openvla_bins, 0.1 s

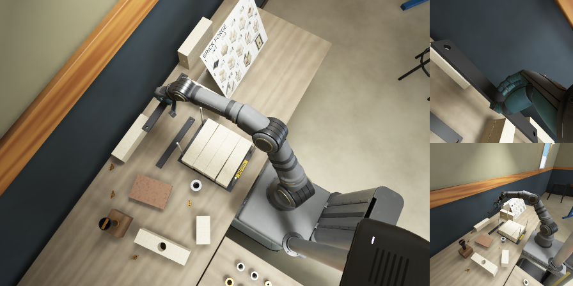R -197 -167 1075, -1 27 96, -86 -50 13, 25, tips 13 23 105, 18 60 105, 4 60 105. Base. Camera 1243, 0 -27 -96

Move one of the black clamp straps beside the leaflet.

145 120 124 128 128 128 30 128 128 128 128 128 128 128 128 128 128 128 128
